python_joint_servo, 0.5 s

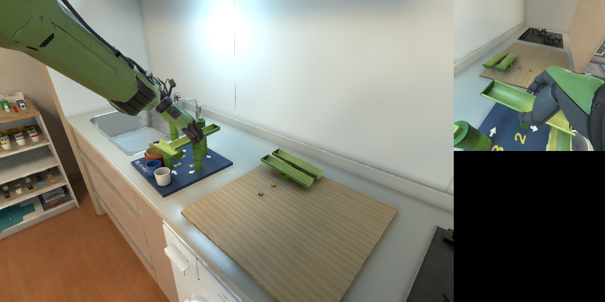R joints 25 40 48 -103 160, 353 -628 162, 6 -45 -89, -100 -4 -5, 38, tips 16 20 124, 21 73 125, 4 72 125, -12 71 121. Torso joints 924. Base. Camera -345 -213 532, 68 -55 -48, -64 -77 -3
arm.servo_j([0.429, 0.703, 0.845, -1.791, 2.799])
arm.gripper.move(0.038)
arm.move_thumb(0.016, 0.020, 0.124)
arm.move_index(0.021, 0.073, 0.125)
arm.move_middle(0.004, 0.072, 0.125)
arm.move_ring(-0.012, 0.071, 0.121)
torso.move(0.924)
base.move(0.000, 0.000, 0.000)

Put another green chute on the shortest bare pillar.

arm.servo_j([0.419, 0.721, 0.910, -1.856, 2.758])
arm.gripper.move(0.054)
arm.move_thumb(0.015, 0.011, 0.124)
arm.move_index(0.021, 0.082, 0.125)
arm.move_middle(0.004, 0.081, 0.125)
arm.move_ring(-0.012, 0.081, 0.121)
